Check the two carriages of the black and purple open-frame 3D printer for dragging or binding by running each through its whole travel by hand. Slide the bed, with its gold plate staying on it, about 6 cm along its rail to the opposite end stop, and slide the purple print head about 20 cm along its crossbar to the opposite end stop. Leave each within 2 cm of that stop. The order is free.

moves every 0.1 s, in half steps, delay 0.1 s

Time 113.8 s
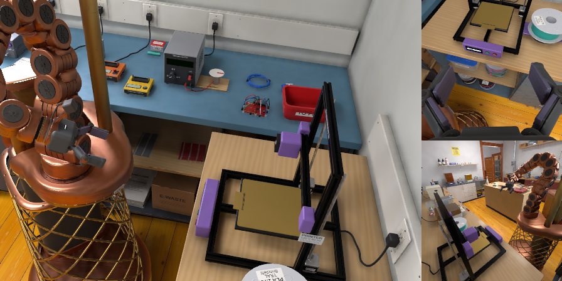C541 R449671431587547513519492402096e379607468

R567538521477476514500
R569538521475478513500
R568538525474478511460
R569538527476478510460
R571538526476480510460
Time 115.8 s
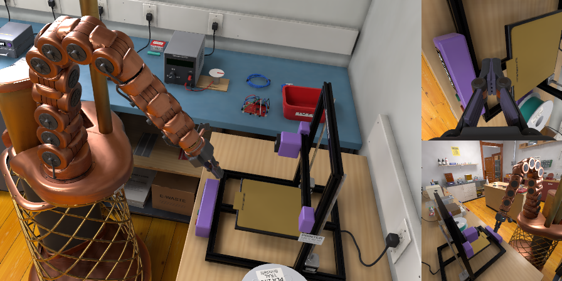C541 R523721464560580498578441479000e448620464

R527522499482496496500
R518512498488498496500
hold
R504500499
hold
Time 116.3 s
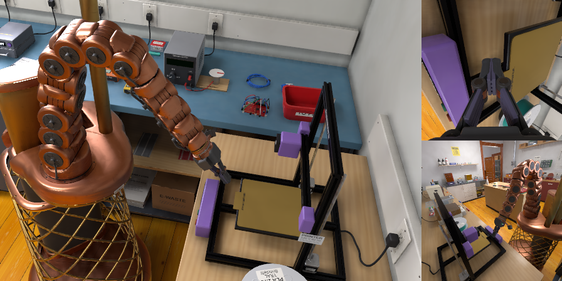C541 R528725464561579491578439489000e457625469

hold
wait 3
R499500498
hold
hold
hold
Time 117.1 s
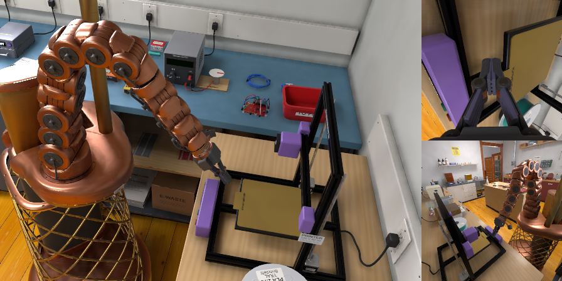C541 R528725464561579491578438489000e457625468

R508512497
R516524497
R520530497
R523524498
R527518499
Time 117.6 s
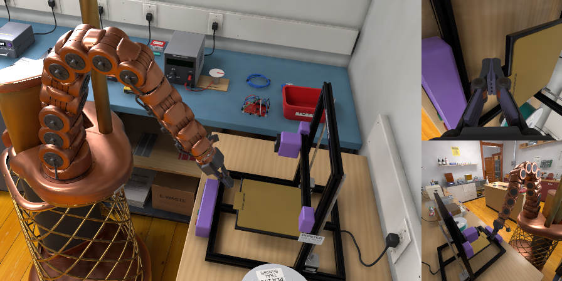C541 R532731463561579491578439488000e462630466

R529512498
R528508496
R530502496
R536498494
R546498492
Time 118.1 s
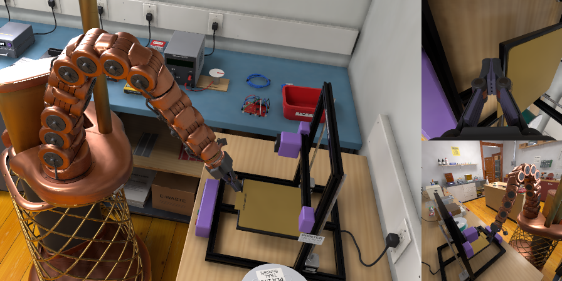C541 R540732462560579491579439488000e469632467

R546498492
R544498493
R542498492
R538498493
R528498495
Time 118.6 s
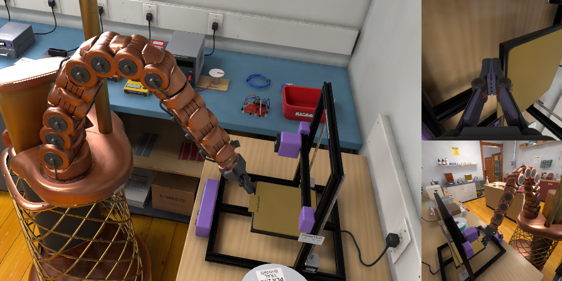C541 R550732461560579492579439488000e476634470

R520498495
R514498497
hold
hold
R496482501
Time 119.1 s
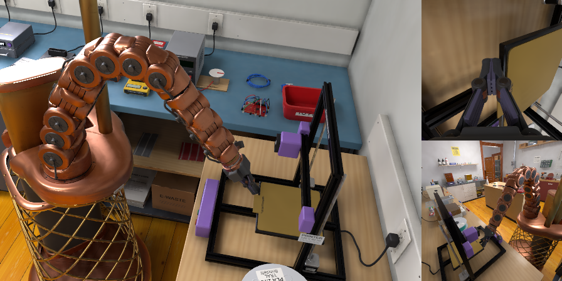C541 R551733460560579491578439488000e477635471

R486462507
R477438519495498498500
R478420529493496498500
R485410537492494501500
R495412540492494501500
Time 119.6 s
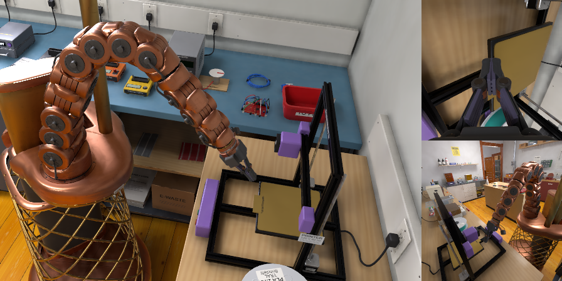C541 R547716466562578490578438493000e467624484

R507410540492494501500
R518410538492494501500
R528414539492494501500
R538416536494492500500
R550426529494492500500
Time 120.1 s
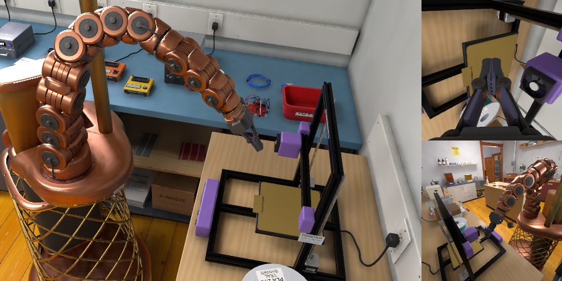C541 R553694476562577487578438502000e462621504

R561436523494492500500
R565456516496492501500
R560474502498492501500
R547486494499494498500
R534496495
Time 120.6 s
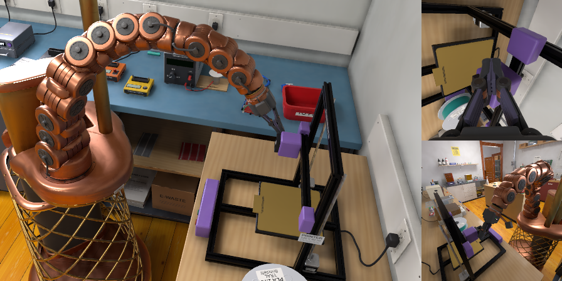C541 R567683480561578486579439509000e471623501

R517500494501498497500
hold
hold
hold
hold
